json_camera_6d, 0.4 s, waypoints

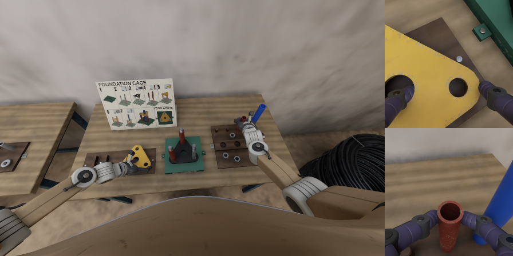R 290 -48 811, 15 -40 90, 98 15 -10, 20, tips 0 -18 145, 0 19 146. L -262 196 767, 31 10 94, 90 29 -33, 65, tips 0 42 146, 0 -39 147. Base. Head -5 57. Camera 774, 0 -54 -84
{"right": {"position": [0.290, -0.048, 0.811], "rotation": [0.096, -0.905, -0.415, 0.984, 0.148, -0.097], "gripper": 0.020, "thumb": [0.000, -0.018, 0.145], "index": [0.000, 0.019, 0.146]}, "left": {"position": [-0.262, 0.196, 0.767], "rotation": [0.304, -0.953, 0.001, 0.899, 0.287, -0.330], "gripper": 0.065, "thumb": [0.000, 0.042, 0.146], "index": [0.000, -0.039, 0.147]}, "base": [0.000, 0.000, 0.000], "head": [-0.088, 0.996]}

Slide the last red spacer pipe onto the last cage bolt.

{"right": {"position": [0.278, -0.072, 0.758], "rotation": [0.096, -0.904, -0.417, 0.985, 0.147, -0.092], "gripper": 0.005, "thumb": [0.000, 0.009, 0.131], "index": [0.000, -0.021, 0.123]}, "left": {"position": [-0.262, 0.196, 0.766], "rotation": [0.308, -0.951, -0.003, 0.899, 0.292, -0.325], "gripper": 0.050, "thumb": [0.000, 0.027, 0.144], "index": [0.000, -0.019, 0.143]}, "base": [0.000, 0.000, -0.001], "head": [-0.089, 0.994]}
